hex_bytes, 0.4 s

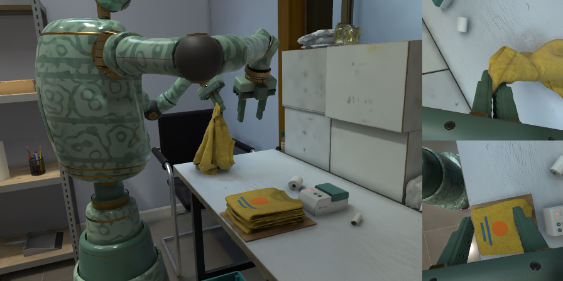R 105 170 982, -13 92 36, 93 -1 36, 51. L 31 199 1370, 41 82 -39, -70 56 44, 4. Base. Camera 1228, -1 24 97, 100 6 0

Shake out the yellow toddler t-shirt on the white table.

6F67F57F880177B7FE89B9097E4B51800800800F08800800800
